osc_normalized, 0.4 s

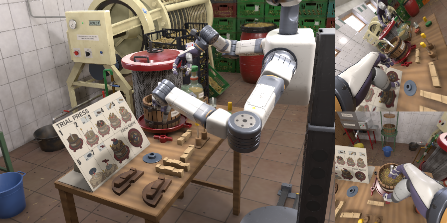R 526 -38 1098, 10 53 -85, 94 -32 -9, 55, tips 15 11 125, 24 80 126, 6 83 125, -10 40 66, -22 39 60. L 501 278 1007, 25 -23 -94, -33 89 -31, 55, tips 15 -11 125, 24 -80 126, 6 -82 125, -10 -40 66, -21 -39 60. Base. Camera 25 1417 1530, 35 -86 -38, -93 -35 -7

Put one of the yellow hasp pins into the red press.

[-0.310, 0.171, -0.238, -0.444, -0.166, 0.456, 0.20, 0.000, 0.036, -0.001, 0.000, -0.033, 0.000, 0.000, -0.039, 0.000, 0.000, 0.000, 0.000, 0.000, 0.000, 0.000, 0.001, -0.003, -0.014, -0.013, -0.006, -0.001, 0.20, 0.000, -0.036, -0.001, -0.001, 0.033, 0.000, 0.000, 0.035, 0.000, 0.000, 0.000, 0.000, 0.000, 0.000, 0.000, 0.000, 0.000, 0.000]
